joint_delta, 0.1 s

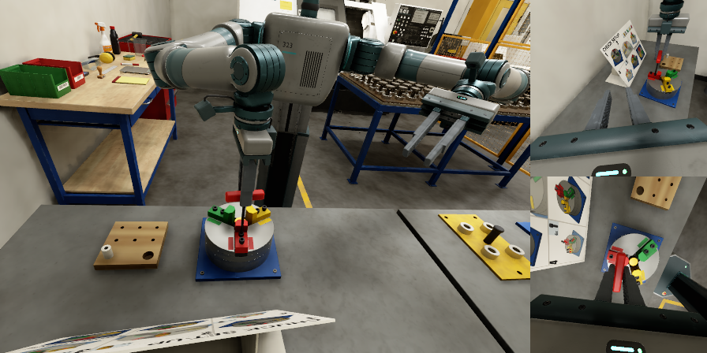R joints 84 17 -73 71 -101 102 122, 723 -95 224, 0 0 -100, -94 -34 0, 17. L joints 87 69 -80 119 -96 40 10, 658 247 352, 61 -57 -54, -68 -73 0, 32. Torso joints 819. Base. Camera 1147 -49 567, -83 -2 -56, -10 99 12

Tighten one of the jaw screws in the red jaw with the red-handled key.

R505501497499506501426483 B500500500
